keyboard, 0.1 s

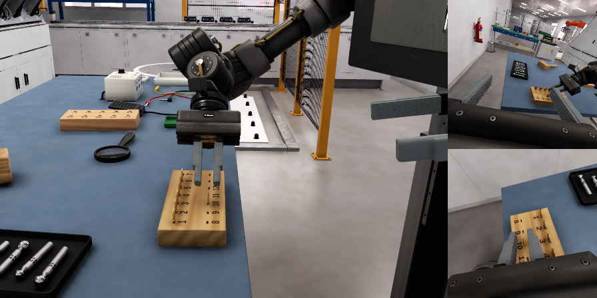R -22 282 634, 1 67 -74, -100 0 -1, 20. L 178 122 411, -98 17 14, 13 -5 99, 110. Camera 361, 1 34 94, 100 -2 0

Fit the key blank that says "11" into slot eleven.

-
